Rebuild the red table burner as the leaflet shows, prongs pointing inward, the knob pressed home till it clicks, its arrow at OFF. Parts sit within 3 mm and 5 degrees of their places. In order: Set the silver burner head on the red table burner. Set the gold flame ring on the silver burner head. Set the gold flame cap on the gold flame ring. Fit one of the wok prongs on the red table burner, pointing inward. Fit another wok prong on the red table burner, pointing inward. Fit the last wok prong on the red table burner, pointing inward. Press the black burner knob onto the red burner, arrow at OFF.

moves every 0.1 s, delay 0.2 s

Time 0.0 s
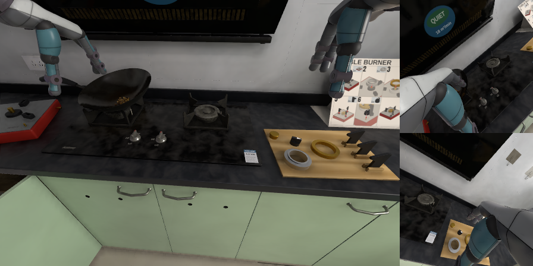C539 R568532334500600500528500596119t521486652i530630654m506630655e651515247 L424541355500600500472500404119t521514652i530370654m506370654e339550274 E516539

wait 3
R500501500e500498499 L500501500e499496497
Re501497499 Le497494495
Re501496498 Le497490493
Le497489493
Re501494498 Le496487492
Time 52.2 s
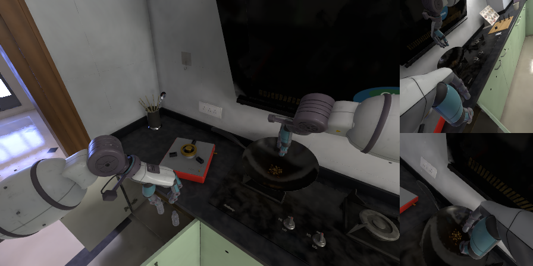C536 R585613376500600500537500593025t521535653i530580654m506580655e659544272 L472632331500600500406500465024t522464653i530420655m506419654e356607264 E504536

B500480476
B500478473
B500475469
B500473466
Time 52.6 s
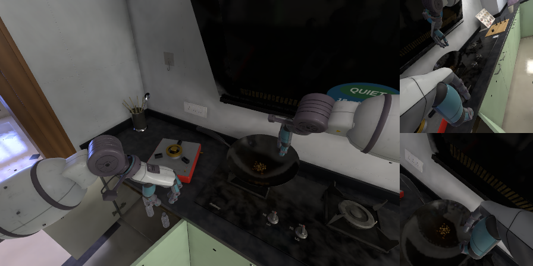C536 R585613376500600500537500593025t521535653i530580654m506580655e659544272 L472632331500600500406500465024t522464653i530420655m506419654e356607264 E504536

B500471464
B500469462
B500467459
B500465457
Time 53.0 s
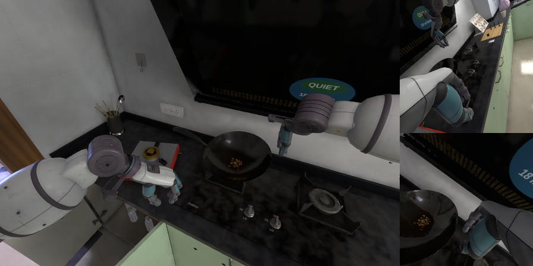C536 R585613376500600500537500593025t521535653i530580654m506580655e656544274 L472632331500600500406500465024t522464653i530420655m506419654e354607262 E504536

B500464456
B499463454
B499462452
B499460451
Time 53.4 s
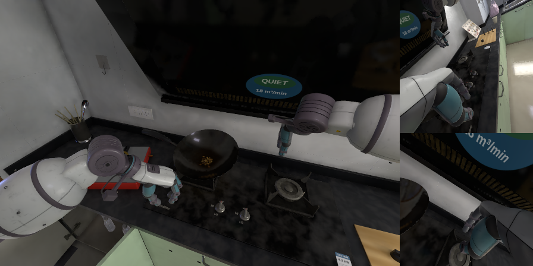C536 R585613376500600500537501593025t521535653i530580654m506580655e656544275 L472632331500600500406500465024t522464653i530420655m506419654e353607262 E504536

R500499499 B500459451
B500459450
B499459449
B499459448
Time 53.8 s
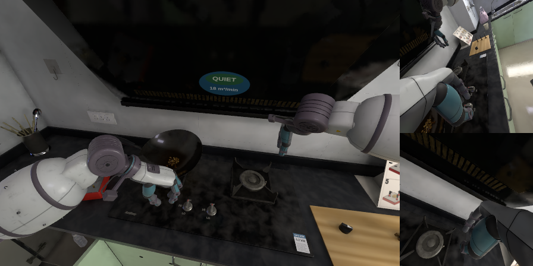C536 R585613376500600500537500593025t521535653i530580654m506580655e659544272 L472632331500600500406500465024t522464653i530420655m506419654e356607264 E504536

B499458449
B499458449
B499459449
B499460450
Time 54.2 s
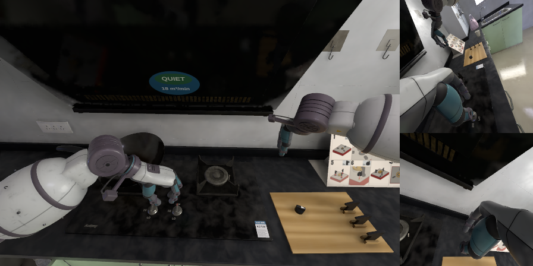C536 R585613376500600500537500593025t521535653i530580654m506580655e655544275 L472632331500600500406500465024t522464653i530420655m506419654e353607262 E504536

B500460451
B500461452
B499463453
B499464455
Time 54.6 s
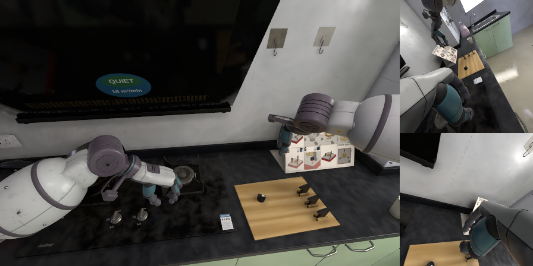C536 R585613376500600500537501593025t521535653i530580654m506580655e656544275 L472632331500600500406499465024t522464653i530420655m506419654e353607262 E504536

B500465457
B500466459
B500468462
B500471464
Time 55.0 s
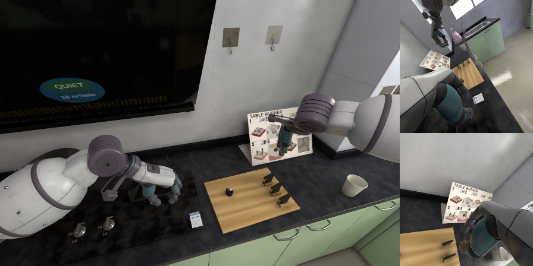C536 R585613376500600500537501593025t521535653i530580654m506580655e656544274 L472632331500600500406499465024t522464653i530420655m506419654e354607262 E504536

B500473466
B500475468
B500477472
B500479475
